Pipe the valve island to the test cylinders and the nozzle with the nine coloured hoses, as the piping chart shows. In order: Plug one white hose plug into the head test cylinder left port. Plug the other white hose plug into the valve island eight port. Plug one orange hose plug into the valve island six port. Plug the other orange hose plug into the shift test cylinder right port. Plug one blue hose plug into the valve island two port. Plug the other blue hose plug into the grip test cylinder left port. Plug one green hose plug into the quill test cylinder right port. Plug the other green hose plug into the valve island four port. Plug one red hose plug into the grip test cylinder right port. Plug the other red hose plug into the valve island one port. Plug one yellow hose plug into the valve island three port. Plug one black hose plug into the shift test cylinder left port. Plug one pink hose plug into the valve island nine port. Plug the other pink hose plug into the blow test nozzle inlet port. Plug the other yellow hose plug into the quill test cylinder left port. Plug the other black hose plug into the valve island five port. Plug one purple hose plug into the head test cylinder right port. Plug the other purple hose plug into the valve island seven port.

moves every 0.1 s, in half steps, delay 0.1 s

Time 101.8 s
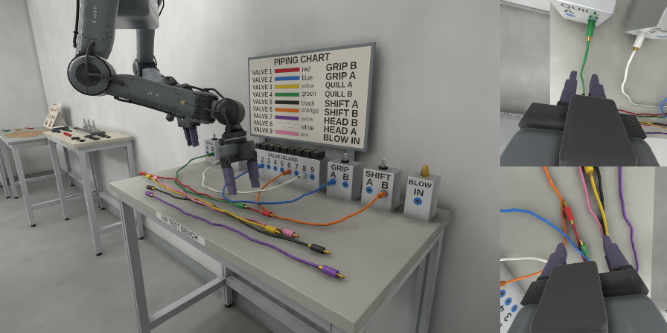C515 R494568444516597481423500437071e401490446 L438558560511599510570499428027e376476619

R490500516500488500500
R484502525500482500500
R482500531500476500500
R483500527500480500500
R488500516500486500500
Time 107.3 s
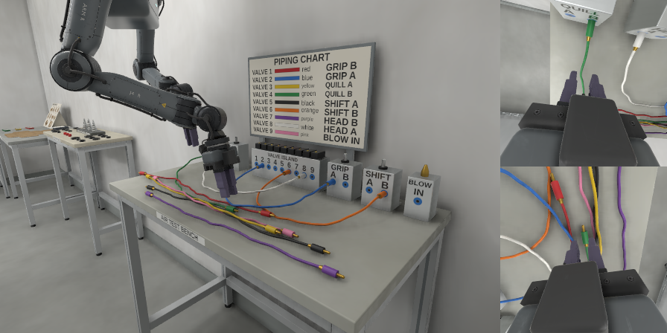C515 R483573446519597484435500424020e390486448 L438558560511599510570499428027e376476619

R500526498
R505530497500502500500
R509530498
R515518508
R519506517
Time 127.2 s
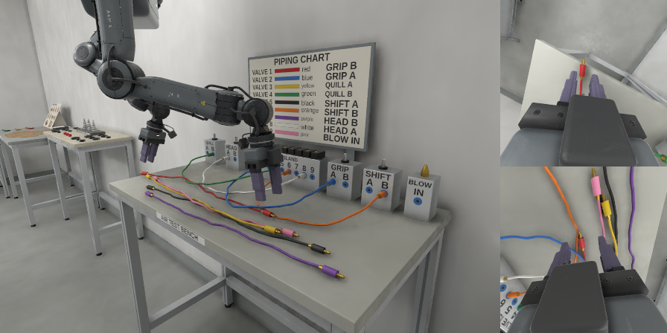C515 R511569431511599490430500429048e417492450 L392570544468595494549522584027e343468562

R513502470508504508500 L497510495509496496500
R515502473508506508500 L499512498510496494500
R514512477506504508500 L499512496510496494500
R511528480505502505500 L497512495509496496500
R505544487 L499512496509496496500
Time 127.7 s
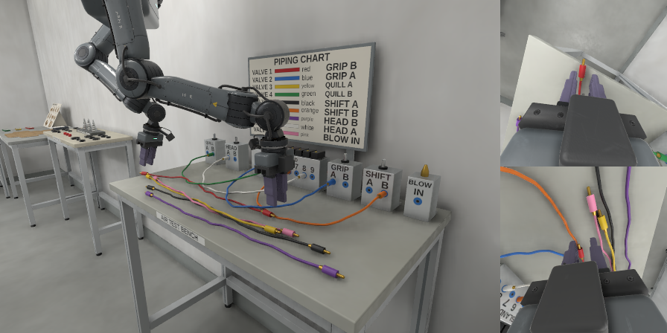C515 R515571423503600497427500432026e428492451 L392573543473596501547512588027e343468562

R503554497 L499512496510496494500
R505552505 L497510497510496494500
R510540511 L497510497507496496500e504502499
R514520520 L500512498507496498500
R511506529 L500512500505498497500
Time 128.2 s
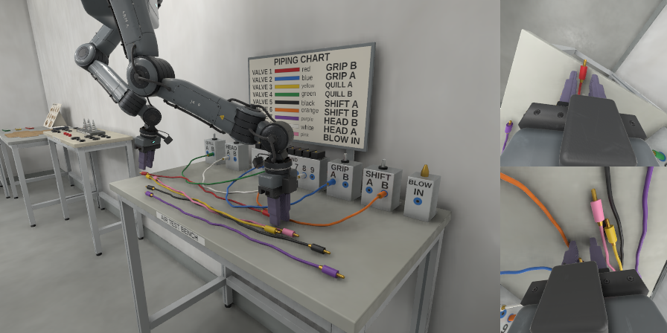C515 R517583423503600498427500432025e436491450 L391577541477597508543502590027e344469561

R496508534497500497500 L500512500
R475508535491500494500 L496514501
R465508535488500491500 L496514499
R463508536488500489500 L496514501
R462508538488500491500 L497514503
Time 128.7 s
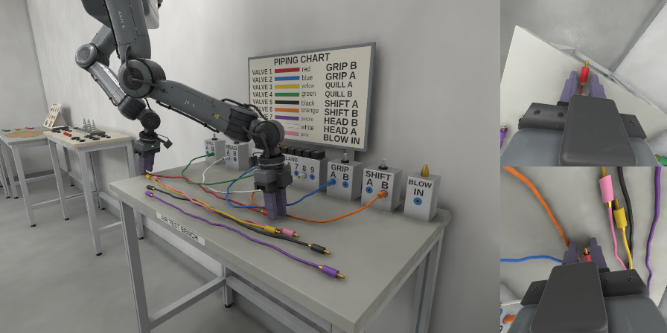C515 R515582431510599491427501432026e429492453 L391581541478597510543501590027e346470559

R463508534488500491500 L499510504
R474508523491500494500 L500508502
R483508512495498497500 L498506501
hold
L497500503502500500500
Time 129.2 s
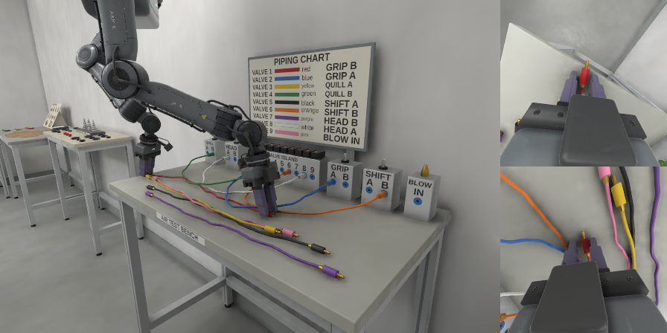C515 R510582436518597483427502432026e418492453 L391583541478597510543501590027e347470558

hold
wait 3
L496500501
L495500503
L495498503
hold
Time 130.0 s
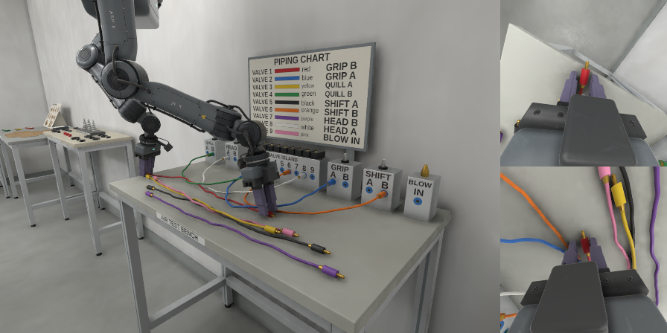C515 R510582436518597483427502432026e418492453 L391583541478597510543500590027e347470558

hold
hold
L497500503500500500473
hold
hold
L498500501
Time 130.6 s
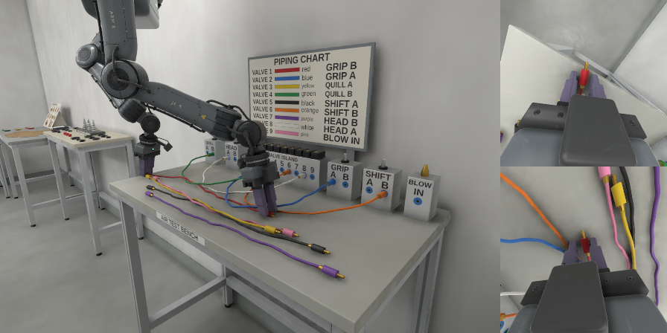C515 R510582436518597483427502432026e418492453 L391583541478597510543500590027e347470558

hold
hold
hold
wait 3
R493492504500500502500
R495472505500500500540
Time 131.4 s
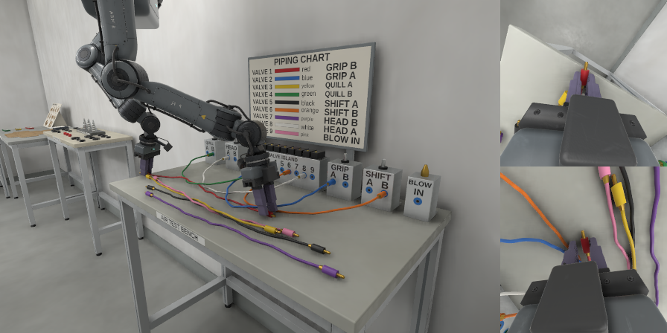C515 R510582436518597483427502432026e418492453 L391583541478597510543500590014e347470558

R500450502500500500540e481498483
R498442500500500502540
R496452499500500502540
R496468501500500502540
R498484500500500502532
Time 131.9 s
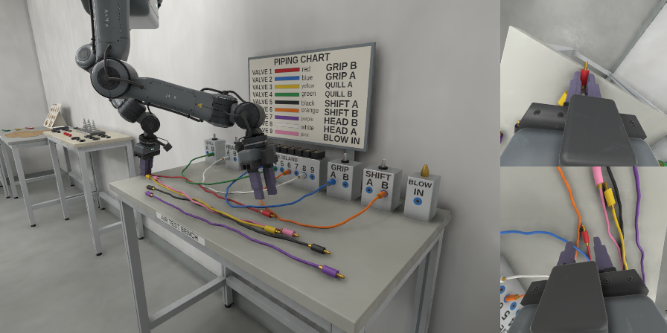C515 R509570437518597482427501432046e413492450 L390583541478597510543500590014e347470558

hold
hold
hold
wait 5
R488500489500498500460
R476500478500496500460
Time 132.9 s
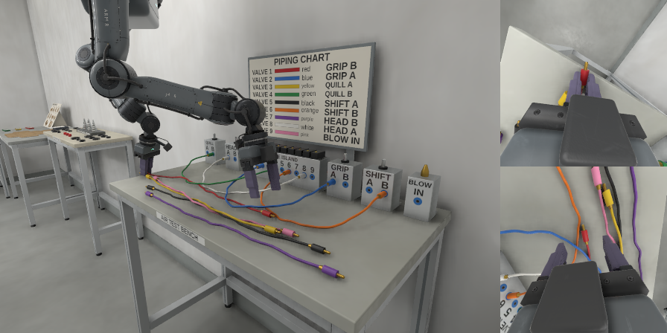C515 R509568437517597482427500432070e413492449 L390583541478597510543500590014e347470558

R472502473501496502460
R476502478
R487500487500498500467
R495500495
hold
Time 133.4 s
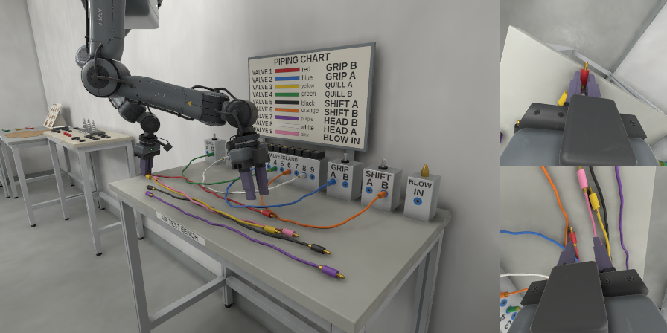C515 R503569431517597483429500430031e407491450 L390583541478597510543500590014e347470558

hold
hold
hold
hold
hold
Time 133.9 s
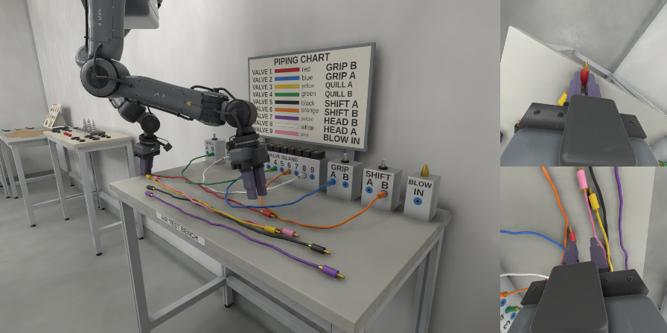C515 R503569431517597483429500430026e407491450 L390583541478597510543500590014e347470558

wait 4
R508512510500500500495
R516524518
R521536524
R523542524
R517542514
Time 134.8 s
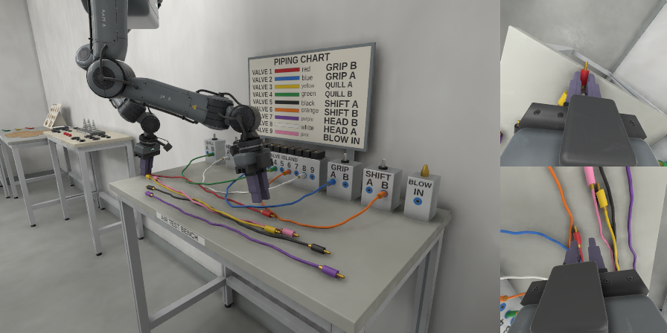C515 R506573434517597483429500430021e412492450 L390583541478597510543500590014e347470558

R510538500
R497524487
R490508483
R490502489
R495504497
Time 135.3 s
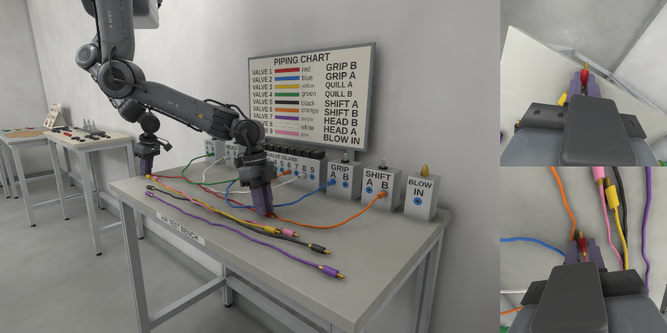C515 R508581434517597483429500430021e416492452 L390583541478597510543500590014e347470558

R498508501
R495512503
R497508503
hold
hold
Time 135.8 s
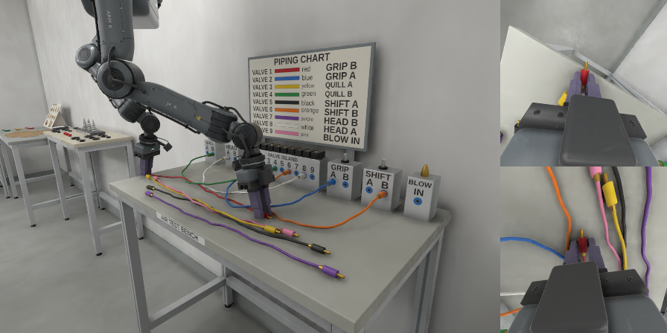C515 R506583434517597483429500430021e416492452 L390583541478597510543500590014e347470558

R500500500498500500479
hold
R498500500500500500500
hold
hold
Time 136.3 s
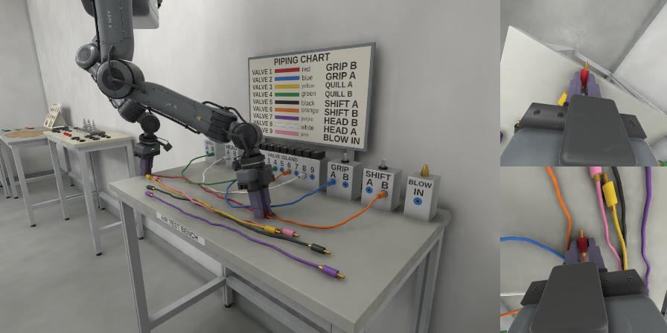C515 R506583434517597482429500430021e416492452 L390583541478597510543500590014e347470558

hold
hold
hold
R500488500 L500482500494500499500
R500474500500498500500 L500464498488498497500
R500468500498488500500 L501458494477498492500e453456507
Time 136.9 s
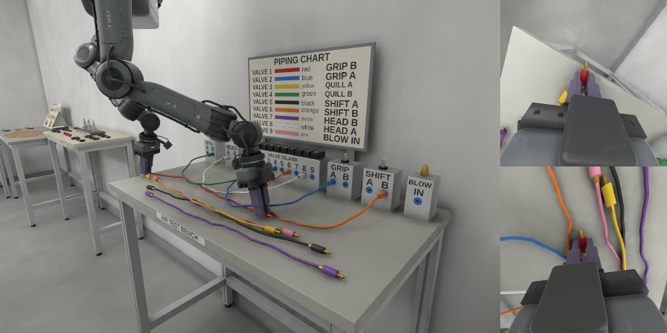C515 R506581434517597483429500430014e415492452 L391580541479597507543502590014e345469558

R502466500494478501500 L509456488466496488500e445434483
R506462501494472501500 L521454489466504488500e459438464
R518454504494466501500 L543452485475516486500e481466477
R531456507492460500500 L568464483487530485500e503514523
R542466512492460500500 L584482483499544485500e532562573
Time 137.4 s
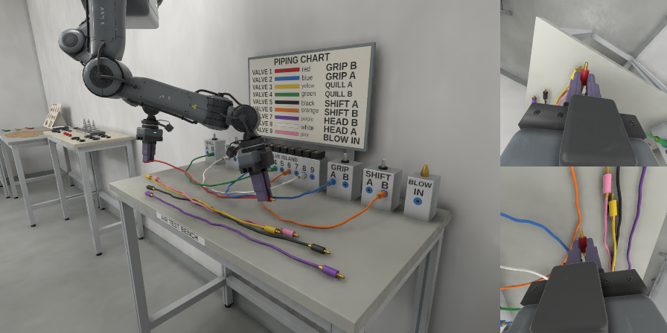C515 R509571435521596482449495414014e411491446 L397568538489598484550520584014e335457555

R550478516492460500500 L592492483506550485500e563588597
R554488517492460500500 L594496483510550486500e585590592
R554494517492460500500 L592498483510550486500e599580569
R555494517492460500500 L595498482510552486500e604570554
R555496517492460500500 L595496482510552486500
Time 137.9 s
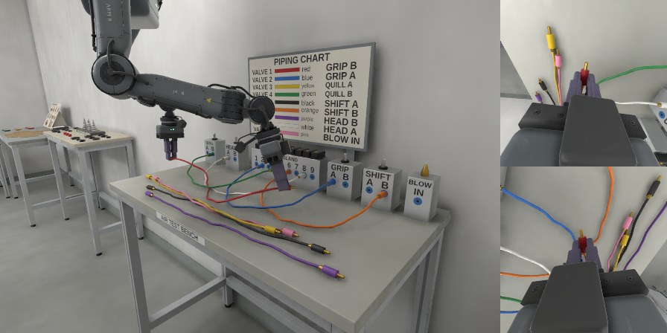C515 R523566439528595483485487402014e419491439 L423566533497600494585505552014e353477577

R553496519494460501500 L595496482510552484500
R554494517494460501500 L595496482510550484500
R554494517492460500500 L595494480510550486500
R553494519492460500500 L595494480508552485500
R553496519492460500500 L595494480508552485500e571512505
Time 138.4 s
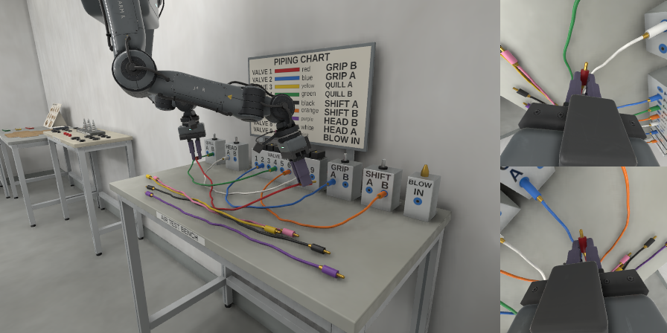C515 R538565444533594488524479405014e432490436 L450565528512599502599488504014e382490586

R553496519492460500500 L595494480510550484500
R553494519492460500500 L597494480510550484500
R552496516494462501500 L594494477508552485500
R547502517494464501500 L592494477508552485500
R543506518494470499500 L591498481508548485500
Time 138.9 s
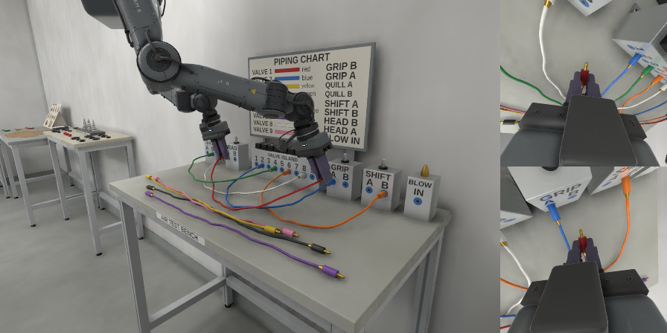C515 R552564449536593494557473422014e447486435 L476564523527596502586477455014e401492585

R536512513496480499500 L580502484507542487500
R528522511498490500500 L564512491504532491500
R524528512 L548526499501516494500
R518528510 L533534508500504498500
R515526508 L523536508e517498490
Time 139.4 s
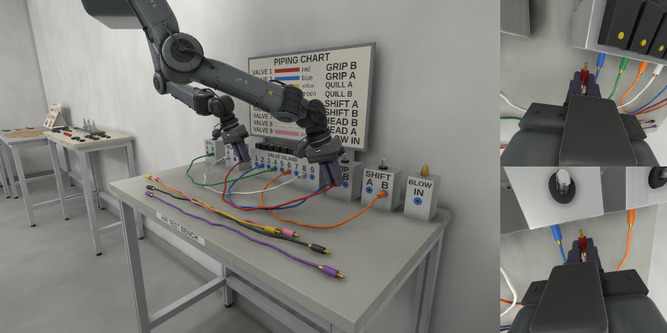C515 R561570453537593496566470431014e459482438 L495568520535593498567473431014e411492580

R509518504 L515526508e514498495
L507510504
hold
hold
L500500502
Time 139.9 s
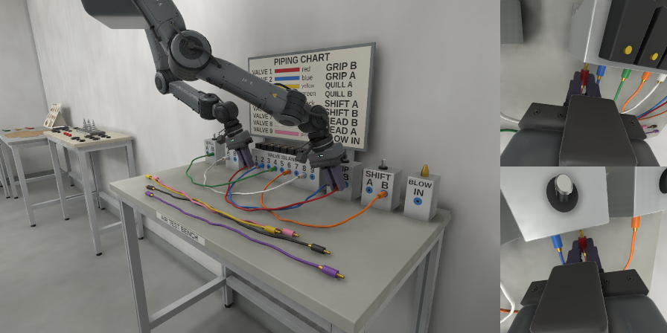C515 R563573454538593496566470431014e463480441 L497572521535593498567473431014e414492578

hold
hold
L502500499
hold
hold
hold
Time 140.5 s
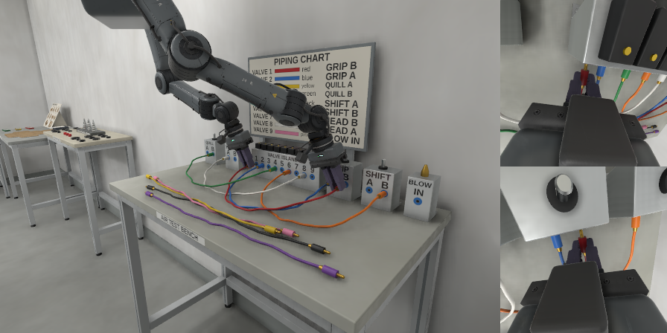C515 R563573454538593496566470431014e463480441 L497572521535593498567473431014e414492578

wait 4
R505500505500498500500 L505502505
R510500511 L510502509
R511500513 L512500511500500498500
R511498513 L512498511
R512498511 L513500513
